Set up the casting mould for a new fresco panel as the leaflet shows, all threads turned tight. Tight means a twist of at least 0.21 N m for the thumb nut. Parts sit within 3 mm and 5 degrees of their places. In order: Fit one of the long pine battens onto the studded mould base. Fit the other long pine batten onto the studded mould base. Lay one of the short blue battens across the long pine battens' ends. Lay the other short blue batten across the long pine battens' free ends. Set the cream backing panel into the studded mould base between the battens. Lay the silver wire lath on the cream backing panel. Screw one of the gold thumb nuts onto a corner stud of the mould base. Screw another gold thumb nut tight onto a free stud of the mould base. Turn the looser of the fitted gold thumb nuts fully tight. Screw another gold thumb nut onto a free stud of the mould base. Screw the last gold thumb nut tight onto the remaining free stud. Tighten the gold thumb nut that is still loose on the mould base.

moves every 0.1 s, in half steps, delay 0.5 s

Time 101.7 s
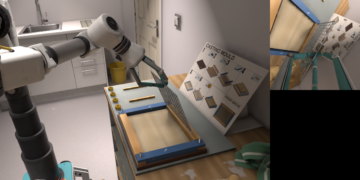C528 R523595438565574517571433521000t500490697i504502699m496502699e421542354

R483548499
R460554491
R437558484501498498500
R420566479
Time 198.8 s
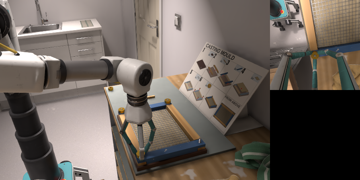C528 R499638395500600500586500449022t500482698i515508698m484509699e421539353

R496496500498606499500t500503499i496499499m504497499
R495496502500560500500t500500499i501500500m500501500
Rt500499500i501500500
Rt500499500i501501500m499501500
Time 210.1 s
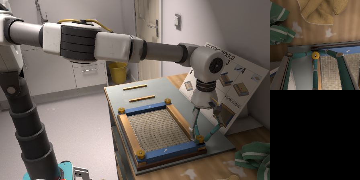C528 R553638410500600500410500543022t500484698i517509699m485510699e463542400

R496498505501652498500
R496498505501652498500e509500513
R497500505500654500500t501520493i468486486m525486489
R497498505500654500500
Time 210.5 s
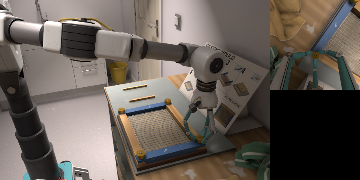C528 R553638410500600500477500597022t500484699i517509699m486509699e463541401

R497498505501652498500e509502515
R497498505501652498500
R498498504501652498500
R498500504501652498500e509500515
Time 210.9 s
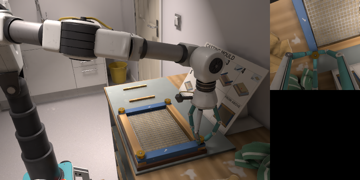C528 R553638410500600500562500578022t500483699i517509699m485509699e463540401

R498498504501652498500t501521493i470486487m527488489
R498498504499652497500
R500498504500652500500e506500520
R499498502501652498500
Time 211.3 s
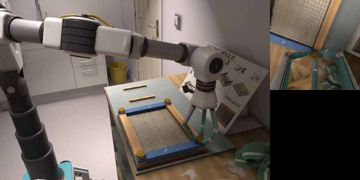C528 R552638410500600500600500500022t500483699i516509699m484508699e464538402

R499498502501654498500
R499498502499654497500t501519493i471483487m529487488e507500514
R497498501500654500500
R497498501500644500500t501514495i478487491m522490492e509498524
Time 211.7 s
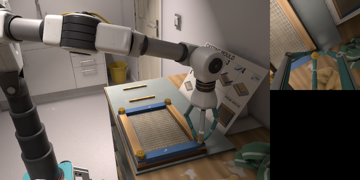C528 R552638410500600500562500422022t500483699i515509699m484508699e464537403

R497498501500606500500t500505499i492496498m507496498
R497498501498560499500t500499500i499501500m499499500
Rt500498500i500501500m498500500
Rt500498500i500501499m498500500
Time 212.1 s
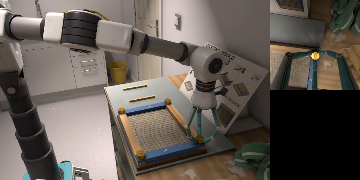C528 R552638410500600500477500403022t500484699i515510699m484509699e464536404

Rt500498500i501501499m498500500
Rt500495500i503502500m497502500
Rt500495500i504501500m497502500
Rt500496501i503500501m499501500
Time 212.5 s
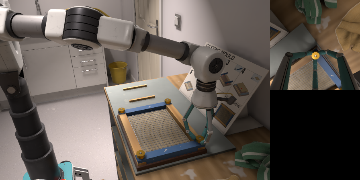C528 R553638410500600500421500438025t500484699i517511699m483510699e465534406

Rt500498501
R493494501
Rm500501500
hold
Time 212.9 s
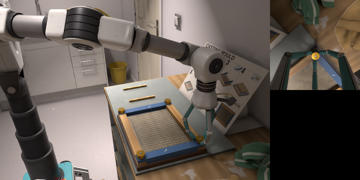C528 R553639410500600499420499441030t500480699i518512699m480511699e465534406

hold
R495496502
hold
hold
